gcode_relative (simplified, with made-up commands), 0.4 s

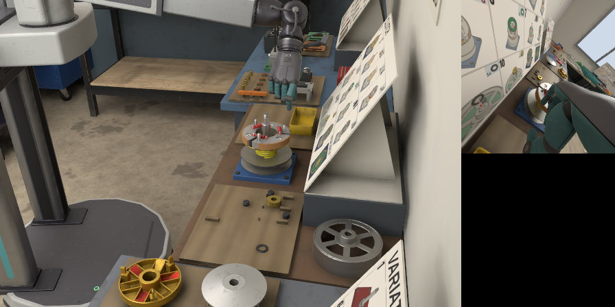R 711 -232 126, 0 -3 -100, -27 -96 3, 29, tips 16 14 108, 16 81 108, 6 36 87, -9 31 78, -18 32 70. Base. Camera 573 -1400 660, -2 87 -50, 100 0 -4

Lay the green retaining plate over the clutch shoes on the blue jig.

G91 G1 X0.7 Y0.3 Z0.2 A0.0 B0.0 C0.0 S93.1
M100 (thumb) -1.0 -50.2 -3.4
M100 (index) 4.9 43.9 -7.8
M100 (middle) -0.8 91.9 16.7
M100 (ring) -5.0 92.7 28.3
M100 (little) -14.0 78.1 20.3
